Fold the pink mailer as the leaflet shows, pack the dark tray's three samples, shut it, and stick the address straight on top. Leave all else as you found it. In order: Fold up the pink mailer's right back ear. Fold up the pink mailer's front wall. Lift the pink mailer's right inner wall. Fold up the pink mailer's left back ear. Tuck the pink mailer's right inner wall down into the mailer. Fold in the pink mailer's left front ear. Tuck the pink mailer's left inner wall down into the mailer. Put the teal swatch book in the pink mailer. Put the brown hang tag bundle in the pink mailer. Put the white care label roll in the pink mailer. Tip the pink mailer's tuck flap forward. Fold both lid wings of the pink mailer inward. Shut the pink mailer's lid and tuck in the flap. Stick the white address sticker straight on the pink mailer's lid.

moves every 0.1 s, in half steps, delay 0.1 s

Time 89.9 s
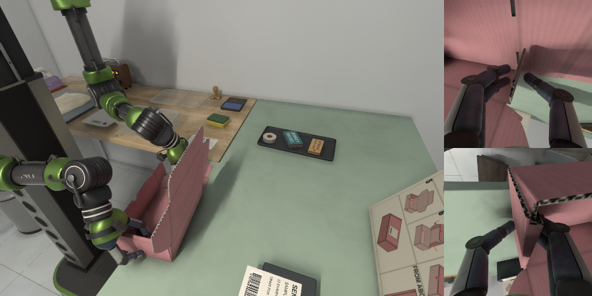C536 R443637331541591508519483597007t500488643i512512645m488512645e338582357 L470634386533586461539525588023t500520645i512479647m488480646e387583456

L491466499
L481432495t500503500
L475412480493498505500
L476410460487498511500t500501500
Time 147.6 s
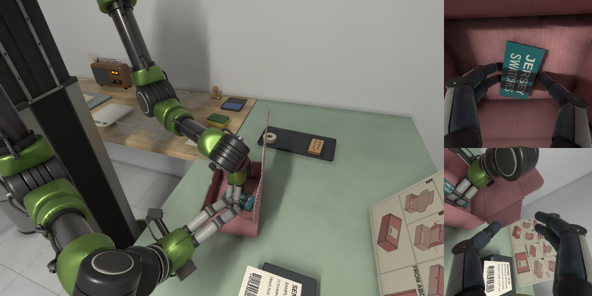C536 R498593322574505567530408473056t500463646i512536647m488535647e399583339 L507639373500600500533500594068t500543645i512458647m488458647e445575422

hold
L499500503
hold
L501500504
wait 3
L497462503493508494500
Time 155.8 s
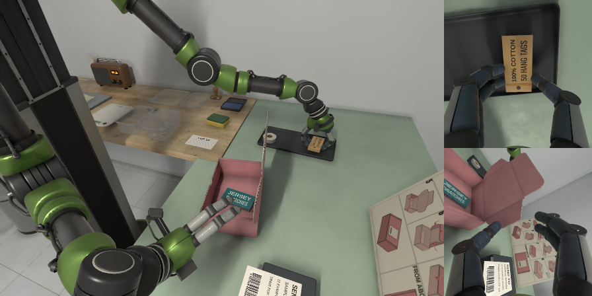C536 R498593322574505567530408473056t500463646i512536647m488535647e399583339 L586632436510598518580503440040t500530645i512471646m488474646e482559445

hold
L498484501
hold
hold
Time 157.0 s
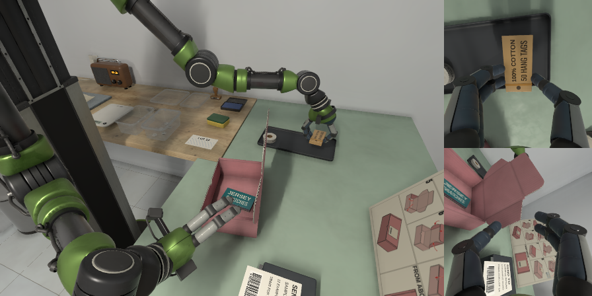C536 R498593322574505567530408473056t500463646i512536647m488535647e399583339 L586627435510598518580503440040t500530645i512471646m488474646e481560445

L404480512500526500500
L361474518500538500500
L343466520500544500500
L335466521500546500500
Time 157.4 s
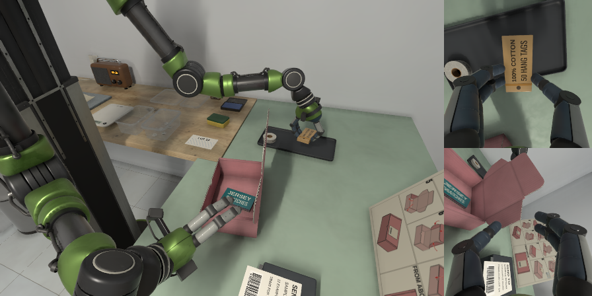C536 R498593322574505567530408473056t500463646i512536647m488535647e399583339 L569624437513598516569503427040t500530645i512471646m488474646e463572448

L332466520501548502500
L334468520501548502500
L334468520501548502500
L333468518501548502500
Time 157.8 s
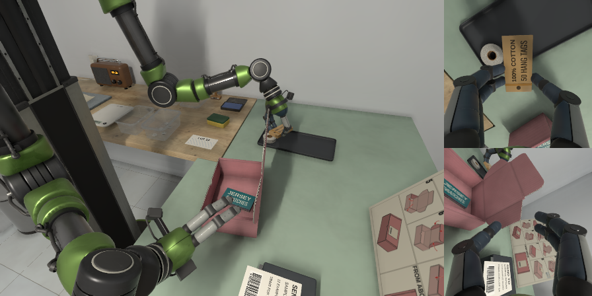C536 R498593322574505567530408473056t500463646i512536647m488535647e399583339 L542619440518598512547503412040t500530645i512471646m488474646e439581450

L336468514501548502500
L355474486501548502500
L381480448499548503500
L411490404499548503500
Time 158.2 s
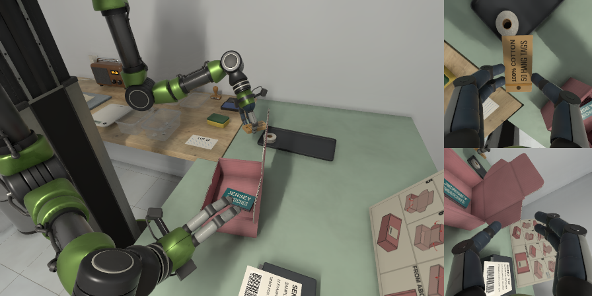C536 R498593322574505567530408473056t500463646i512536647m488535647e399583339 L518615439520598508522503403040t500530645i512471646m488474646e420583451

L431496372499548503500
L445500354501546502500
L451500345500548500500
L456500341498548501500
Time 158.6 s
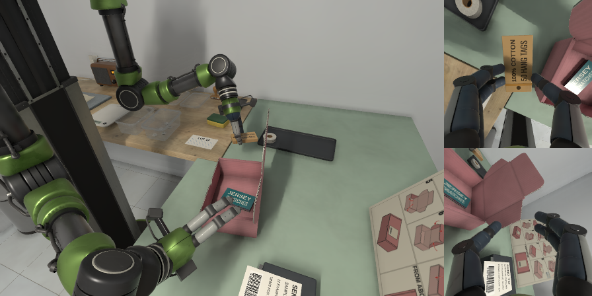C536 R498593322574505567530408473056t500463646i512536647m488535647e399583339 L509614417521598503496504400040t500530645i512471646m488474646e417583451

L457502339498548501500
L460506342498544501500
L462512347498540501500
L469528370498528501500
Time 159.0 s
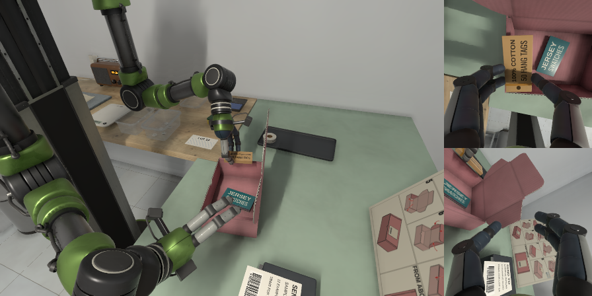C536 R498593322574505567530408473056t500463646i512536647m488535647e399583339 L503615391521598498472504404040t500530645i512471646m488474646e423583449

L476548400
L484570437
L490584468
L496582489
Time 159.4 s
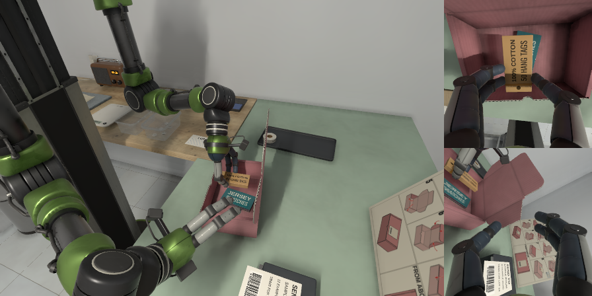C536 R498593322574505567530408473056t500463646i512536647m488535647e399583339 L500625378521598497465504406040t500530645i512471646m488474646e425582447

L497570497
L498544501
L498524501t500490498i500510498m500509498
L498508501t500496499i500504499m500504499
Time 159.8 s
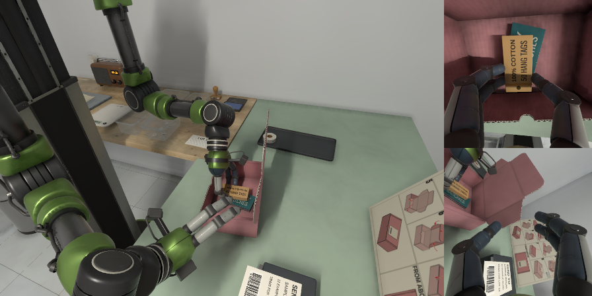C536 R498593322574505567530408473056t500463646i512536647m488535647e399583339 L500634378521598496465504406040t500530645i512471646m488474646e425582447

Lt500501500i500499500m500499500
Lt500502500i500498500m500498500
Lt500503500i500497500m500497500
Lt500503500i500496500m500496500
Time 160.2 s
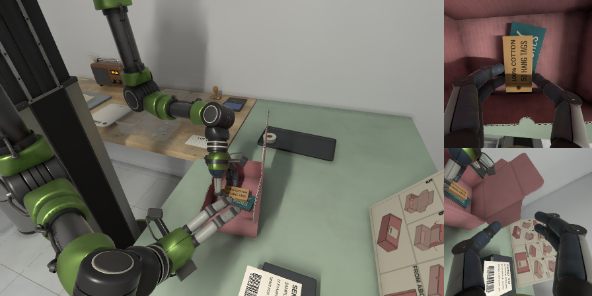C536 R498593322574505567530408473056t500463646i512536647m488535647e399583339 L500635378521598496465503406045t500532645i512469646m488471646e424583447

Lt500505500i500495500m500492500
hold
hold
hold
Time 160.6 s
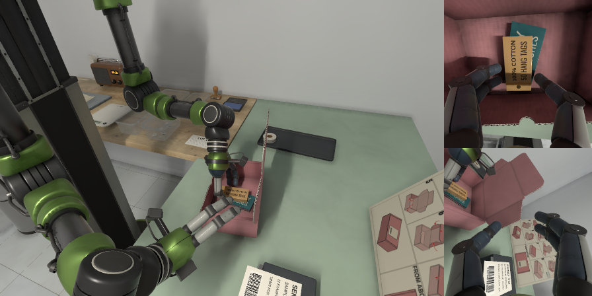C536 R498593322574505567530408473056t500463646i512536647m488535647e399583339 L500634378521598496465503406056t500537645i512464646m488464646e424583447

hold
hold
L498462501
L500426504t500504500i500496500m500496500
L504404520t500507500i500493500m500493500
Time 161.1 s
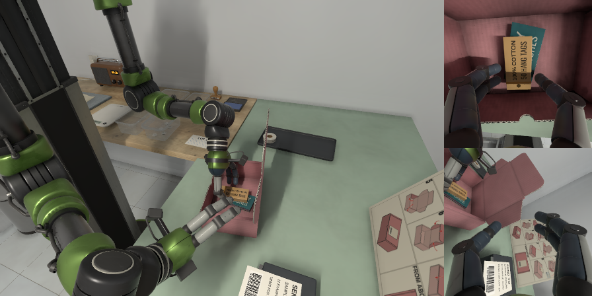C536 R498593322574505567530408473056t500463646i512536647m488535647e399583339 L500630378521598496465503406058t500538645i512463646m488463646e425582447

L508408544
L517430583503498503500
L525452619506494504500
L532470642508490505500
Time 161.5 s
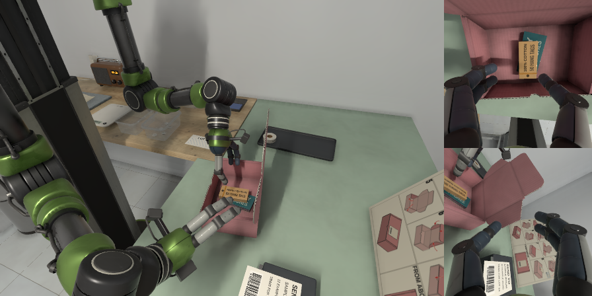C536 R498593322574505567530408473056t500463646i512536647m488535647e399583339 L502617388520598497466504406069t500544645i512458646m488457646e424583448

L536482653510488505500
L540490654510486505500
L543498655508486505500
L546500656506484504500
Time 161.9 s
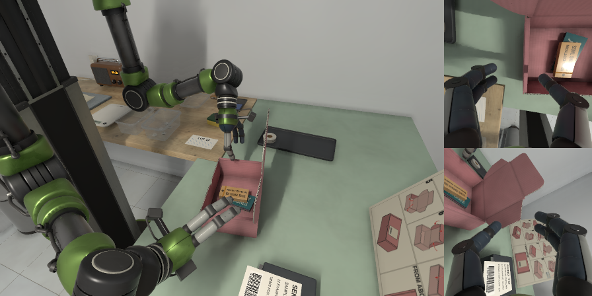C536 R498593322574505567530408473056t500463646i512536647m488535647e399583339 L509615413517598502472507404069t500544645i512457646m488457646e423583450

L547504655505482502500
L557506647503482503500
L572510635501482504500
L595516618500486506500
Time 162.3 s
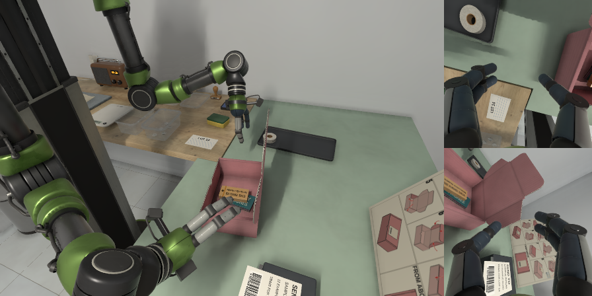C536 R498593322574505567530408473056t500463646i512536647m488535647e399583339 L518616437515599504481507402069t500544645i512457646m488457646e429582451

L617520603497490510500
L627524590495496515500
L625528580492500518500
L597540561494504517500
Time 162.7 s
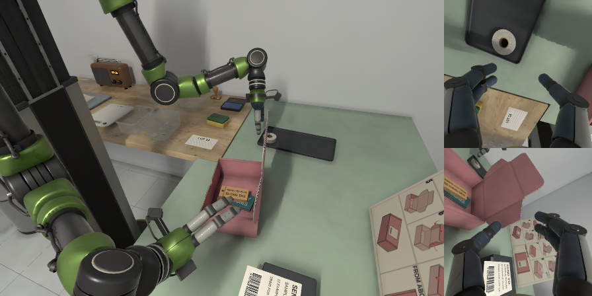C536 R498593322575505567530408473056t500463646i512536647m488535647e399583339 L537620452507600502485503401069t500544645i512457646m488457646e451577456

L563550540495508515500
L529542519
L509524507
hold
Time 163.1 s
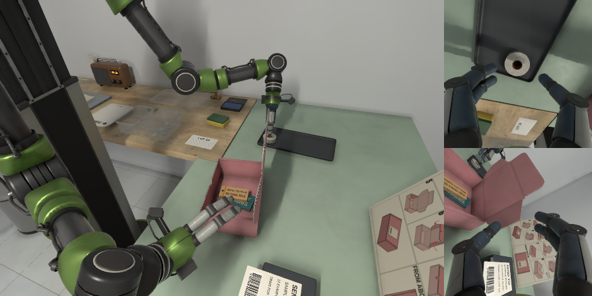C536 R498593322574505567530408473056t500463646i512536647m488535647e399583339 L545627458500600499481499402069t500544645i512457646m488457646e463572459

hold
hold
hold
hold
L501526502
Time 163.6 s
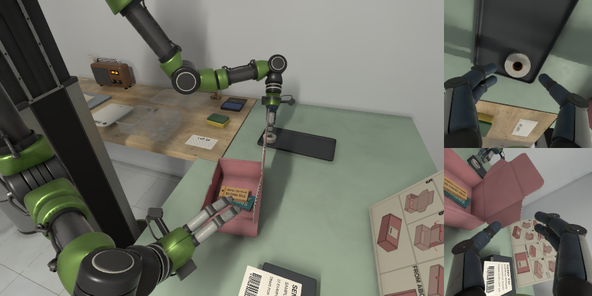C536 R498593322574505567530408473056t500463646i512536647m488535647e399583339 L545627458500600500481500402069t500544645i512457646m488457646e463572459

L501552504
L500566506
L500560504
L499538503
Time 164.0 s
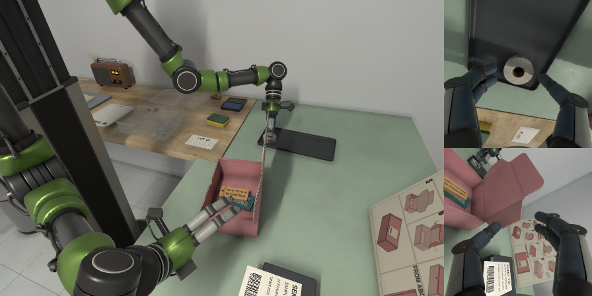C536 R498593322574505567530408473056t500463646i512536647m488535647e399583339 L545636458500600500481500402069t500544645i512457646m488457646e464571459

L498520501500500500500t500495500i500504500m500504500
L498506501i500505500m500505500
Lt500495500i500505500m500505500
Lt500495500i500505500m500505500
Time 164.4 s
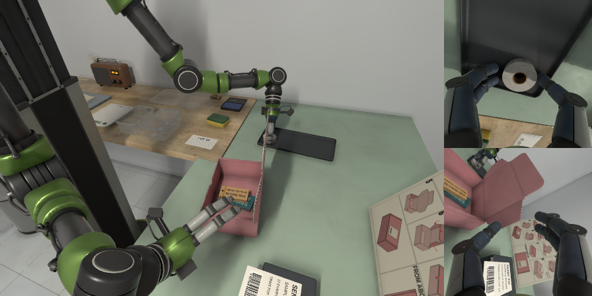C536 R498593322574505567530408473056t500463646i512536647m488535647e399583339 L545639458500600500481500402061t500539645i512461646m488461646e465571460

Lt500495500i500505500m500505500
Lt500495500i500505500m500505500
Lt500495500i500505500m500505500
Lt500495500i500505500m500505500
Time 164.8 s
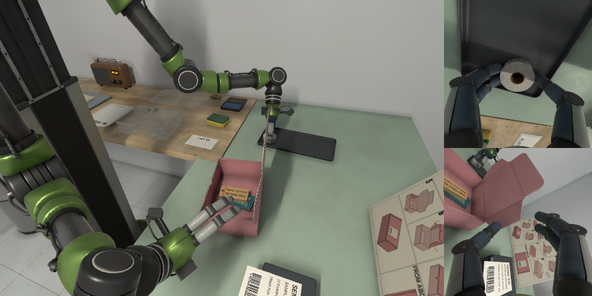C536 R498593322574505567530408473056t500463646i512536647m488535647e399583339 L545639458500600500481500402050t500534645i512467647m488467647e465571460

Lt500499500i500501500m500501500
Lt500495499i500504499m500504499
Lt500489498i500508499m500508499
Lt500486497i500510498m500510498
hold
Lt500487497i500511498m500511498
L497496499
L497486499
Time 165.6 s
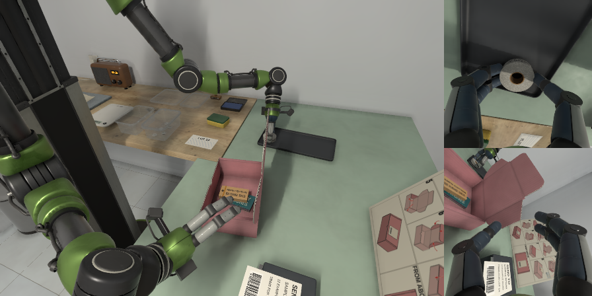C536 R498593322574505567530408473056t500463646i512536647m488535647e399583339 L545639458500600500481500402048t500532645i512467646m488467646e465571460

L498472501
L498446501
L498428501
L498438501
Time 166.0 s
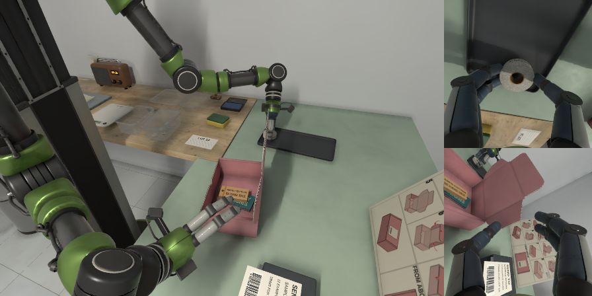C536 R498593322574505567530408473056t500463646i512536647m488535647e399583339 L545632458500600500481500402048t500532645i512467646m488467646e464571459

hold
hold
hold
hold
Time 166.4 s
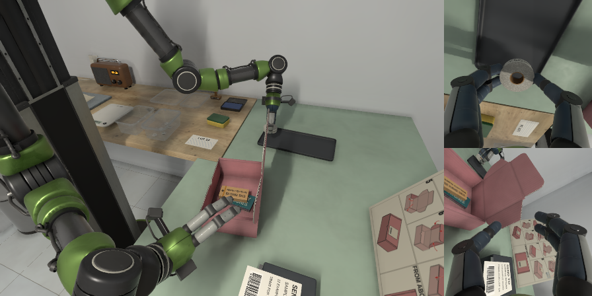C536 R498593322574505567530408473056t500463646i512536647m488535647e399583339 L545628458500600500481500402048t500532645i512467646m488467646e464571459

hold
L455478477500496496500
L412458455501492491500
L375444437501488487500
L363438429502484484500
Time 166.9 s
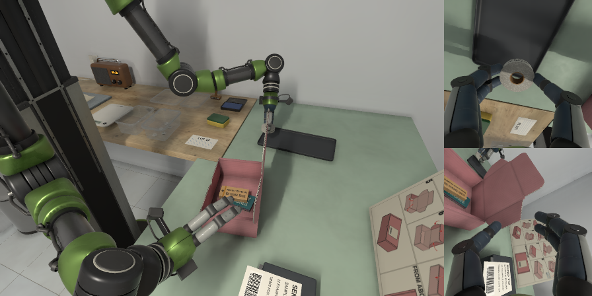C536 R498594322574505567530408473056t500463646i512536647m488535647e399583339 L538624454503600500484500401047t500532645i512467646m488467646e451577456

L368442420502490489500
L383452408500498496500
L410470385500504504500
L433486365497508510500
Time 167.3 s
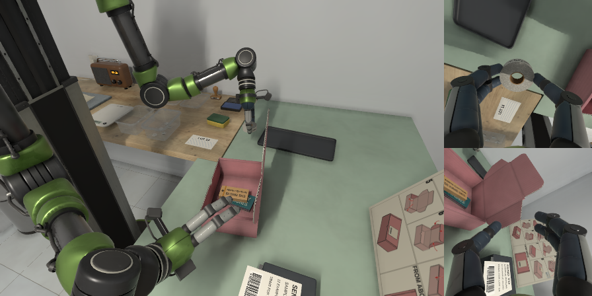C536 R498593322574505567530408473056t500463646i512536647m488535647e399582339 L518616441509600502488503401047t500532645i512467646m488467646e431582451

L448496349497510510500
L454500344497510510500
L457500341497510510500
L459500340497510510500
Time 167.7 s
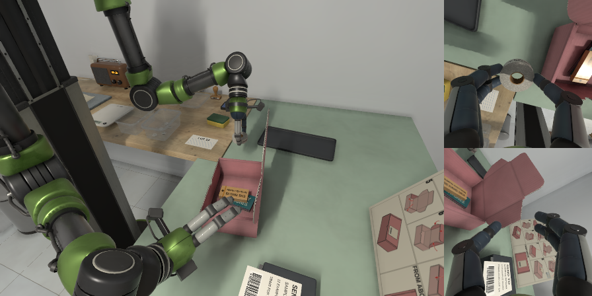C536 R498593322574505567530408473056t500463646i512536647m488535647e399583339 L510615417504600501483502401047t500532645i512467646m488467646e429582449

L461502339
L463506343
L466520359
L471536382
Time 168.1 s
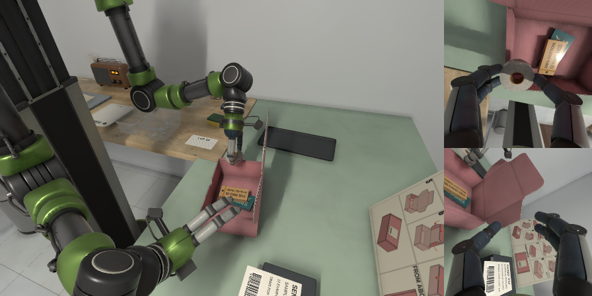C536 R498593322574505567530408473056t500463646i512536647m488535647e399583339 L504616391500600501480501402047t500532645i512467646m488467646e433582444

L480558420
L487574456
L493574481
L498562494
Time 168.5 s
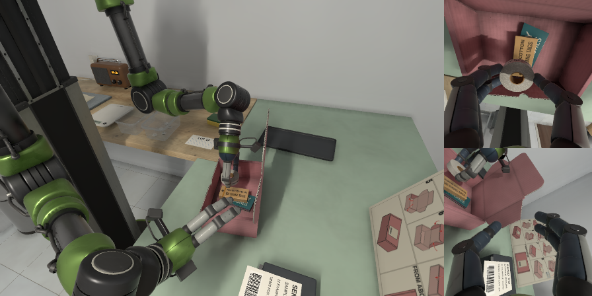C536 R498593322574505567530408473056t500463646i512536647m488535647e399583339 L501625378500600501480501402047t500532645i512467646m488467646e433581442

L497538499
Lt500490498i500509498m500509498
L498506501t500497500i500503500m500503500
Lt500501500i500499500m500499500
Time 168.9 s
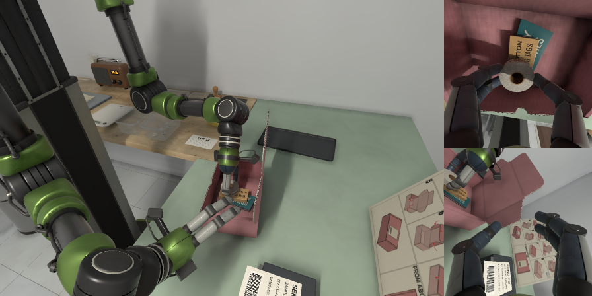C536 R498593322574505567530408473056t500463646i512536647m488535647e399583339 L501631378500600500480500402048t500532645i512467646m488467646e432581442

Lt500502500i500498500m500498500
Lt500503500i500497500m500497500
Lt500504500i500496500m500496500
Lt500508500i500493500m500492500
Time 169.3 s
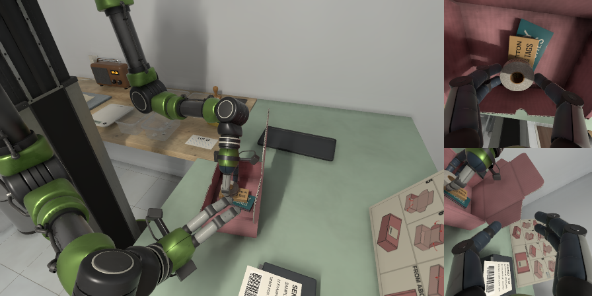C536 R498593322574505567530408473056t500463646i512536647m488535647e399583339 L501632378500600500480500402055t500536645i512464647m488464647e432581443

Lm500494500
hold
hold
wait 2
R531476524501502514500 L496460501
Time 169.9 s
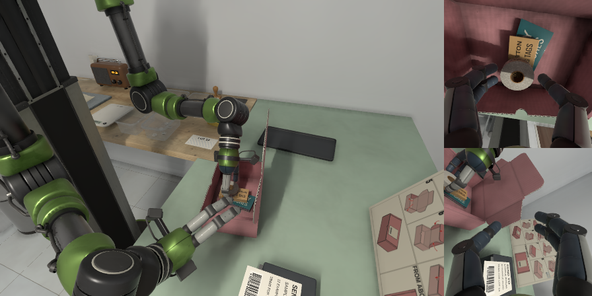C536 R498593322574505567530408473056t500463646i512536647m488535647e399583339 L501632378500600500480500402067t500542645i512459647m488458647e432581443

R563458546504504526500 L492426501501504497500t500496500i500504500m500504500
R579448559505504528500 L487414494504522481500t500495500i500505500m500505500
R575456561505502524500 L482428488508542465500t500495500i500505500m500505500
R564466554503496518500 L478452481514564447500i500502500m500502500
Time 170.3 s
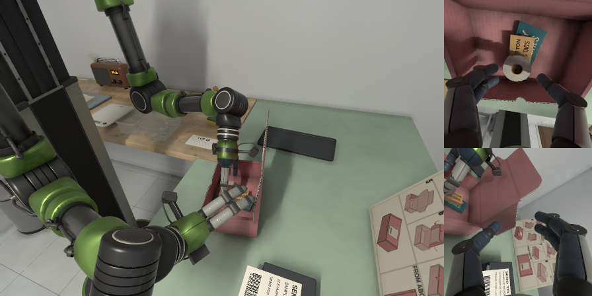C536 R507588328574513565541413471056t500463646i512536647m488535647e405582336 L500622377505600501474502404060t500539645i512462647m488462647e431582442

R553474548499492515500 L475466475517578438500t500493499i500505499m500505499
R535482534500492511500 L475476473519586433500t500497500i500502500m500502500
L474480472521592432500t500501500
R505496509 L476482473521594434500
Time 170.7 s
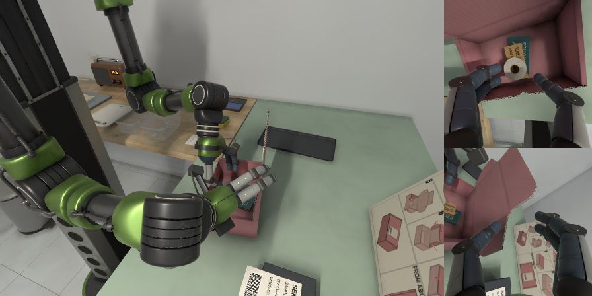C536 R515584335571519568549417472056t500463646i512536647m488535647e412581334 L497616373540592500441526424052t500534645i512465646m488465646e425582446

L477482475525596437500i500499500
L480482476525596439500
L481484478526598440500
L482482477530598443500
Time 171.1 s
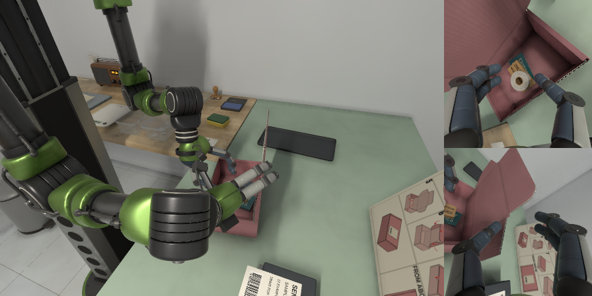C536 R516584336570519568549418472056t500463646i512536647m488535647e412581334 L495613369566573483426559467055t500537645i512464647m488465647e419583451

L484484476532600445500
L485488478534596448500
L488496479531590454500
L488514485524562467500
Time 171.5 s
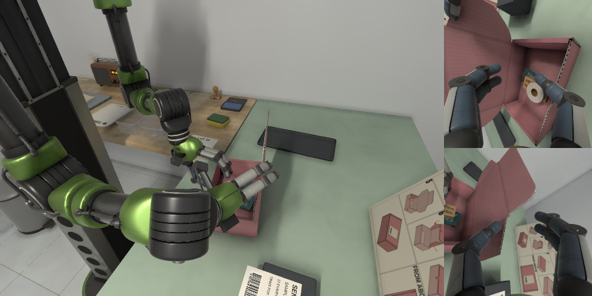C536 R516584336570519568549418472056t500463646i512536647m488535647e412581334 L493610364569558456444581517055t500537645i512464647m488465647e417582456

R500498504 L493532492512534482500
R505498519497500499500 L494542496
R511498539497500497500 L498542501
R514498553496498495500 L498530501500502500500
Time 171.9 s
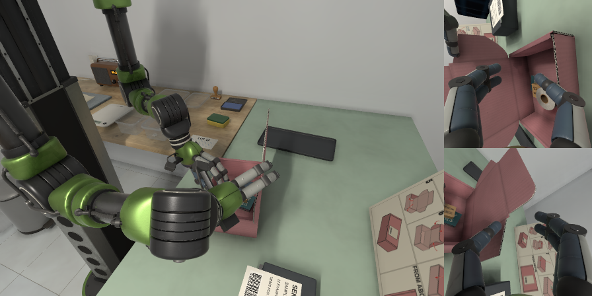C536 R517584337571519568549417473056t500463646i512536647m488535647e412581334 L492615362565554446458584534055t500537645i512464647m488465647e416582457

R514496557493498494500
R513498544486496486500 Lt500503501
R509498529473492474500 Lt500506501
R500498522455482457500
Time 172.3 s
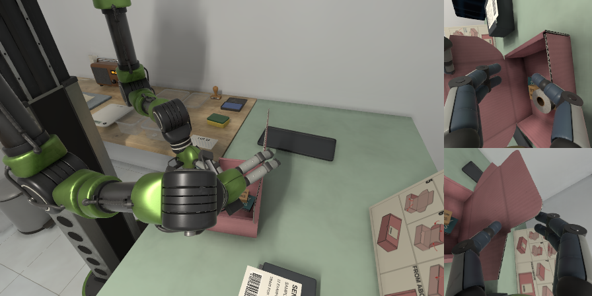C536 R519584346571519568545413478056t500463646i512536647m488535647e411581336 L492617362564555446458584535049t500531645i512464647m488465647e416582457

R489498521440474446500 Lt500509501
R483498522436470439500 Lt500510502
R480502521435468437500 Lt500511502
R481506518439470438500i500498500 Lt500511501
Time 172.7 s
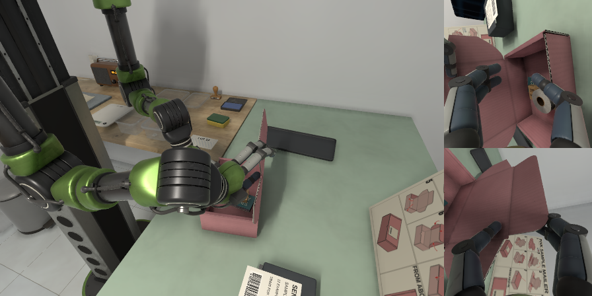C536 R517584349567521572518402511057t500463646i512538647m488535647e406582339 L492617362564555446458584535051t500532645i512464647m488465647e416582457

R481510516445472440500i500497500 Lt500511501
R482514514450474442500t500501500 Lt500512501
R483520511455478445500t500500499i500496499
R485528510461482449500 Lt500513500
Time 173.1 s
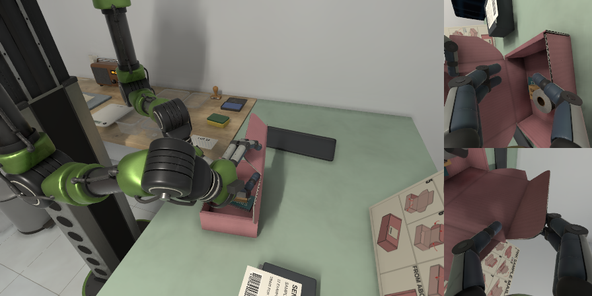C536 R514585351561522576483410540055t500464646i512537647m488535647e398583342 L492616362564555446458584535052t500533646i512464647m488465647e416582457

R486534508467486455500 Lt500513500
R488544507478490466500i500497500 Lt500514500
R491552505489494478500t500496501
R495558504502500493500t500495501
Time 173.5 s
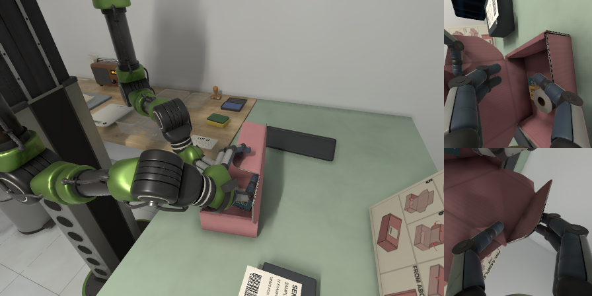C536 R512590352560520577459424551052t500467644i512536646m488535647e390583345 L492616362564555446458584535053t500535646i512464647m488465647e416582457

R500558500510504505500t500494502 Lt500514500
R502544499512504508500i500497501
R502522499507502506500t500494501
R501482502498500501500
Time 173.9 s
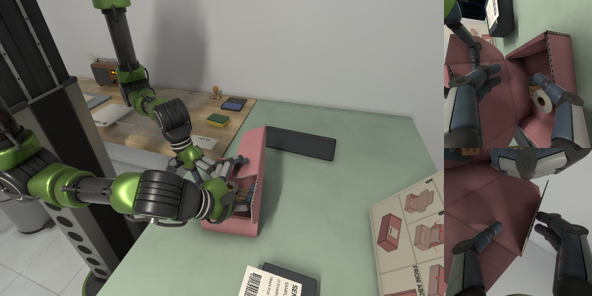C536 R511598352560517578460422548056t500464646i512538647m488535647e389582345 L492616362564555446458584535054t500536646i512464647m488465647e416582457

R501452502494500500500i500494500 Lt500514500
R504436500500502511500
R508438499512508525500i500497499m500499499
R513448495529514542500t500506499i500496499m500496499
